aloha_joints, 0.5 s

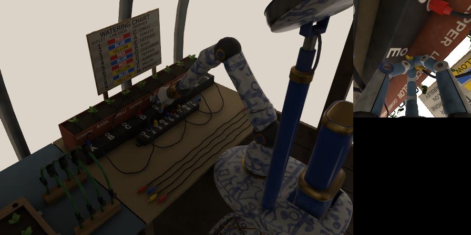R joints 3 34 3 112 3 -16 -5, 682 -5 100, 76 0 -64, 64 0 76, 1, tips 0 -2 144, 11 4 146, -11 5 146. Torso joints 489. Base. Camera -322 887 1037, 55 -57 -62, -73 -68 -1
[0.061, 0.591, 0.060, 1.954, 0.048, -0.273, -0.080, 0.01, 0.000, -0.002, 0.144, 0.011, 0.004, 0.146, -0.011, 0.005, 0.146, 0.489, 0.000, 0.000, 0.000]

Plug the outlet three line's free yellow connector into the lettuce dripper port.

[0.217, 0.631, 0.209, 1.935, -0.050, -0.255, -0.004, 0.01, 0.000, 0.009, 0.137, -0.010, -0.005, 0.132, 0.008, -0.005, 0.133, 0.489, 0.000, 0.000, 0.000]
